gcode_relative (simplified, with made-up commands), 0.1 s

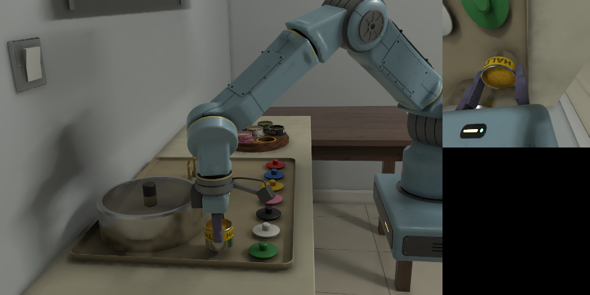R 524 384 57, -1 1 -100, -12 99 1, 53. Base. Camera 369 1107 457, 18 -94 -30, -98 -18 -5

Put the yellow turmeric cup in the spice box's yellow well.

G91 G1 X-0.5 Y-11.7 Z15.0 A0.0 B0.0 C0.0 S43.4
